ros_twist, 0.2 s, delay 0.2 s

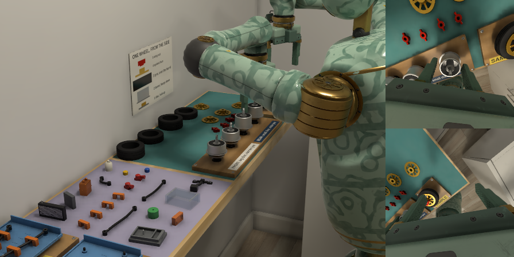R 483 -313 131, 0 0 -100, -32 -95 0, 110. L 447 -83 64, -1 0 -100, -42 -91 0, 55. Camera -271 1196 558, 55 -75 -36, -81 -59 -1

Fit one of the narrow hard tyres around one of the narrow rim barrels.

right_twist: {linear: {x: 0.000, y: 0.000, z: 0.000}, angular: {x: 0.00, y: 0.00, z: 0.00}}
right_gripper: {position: 0.110}
left_twist: {linear: {x: 0.107, y: 0.020, z: 0.121}, angular: {x: -0.07, y: -0.13, z: -0.04}}
left_gripper: {position: 0.082}
